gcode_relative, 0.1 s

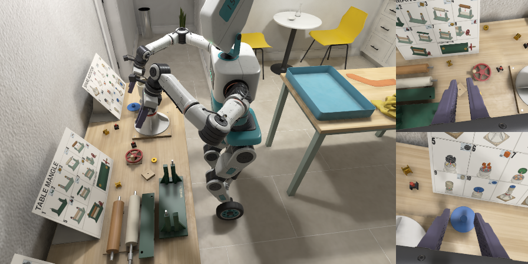R 628 -217 945, 44 3 -90, 9 -100 0, 50. L 481 301 1110, 44 6 -90, 13 -99 -1, 19. Base. Camera 269 1071 1791, -4 -72 -69, -100 5 1

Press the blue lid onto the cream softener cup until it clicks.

T1 G91 G1 X2.8 Y-3.5 Z-24.1 A0.0 B-0.2 C-1.0 S50.2
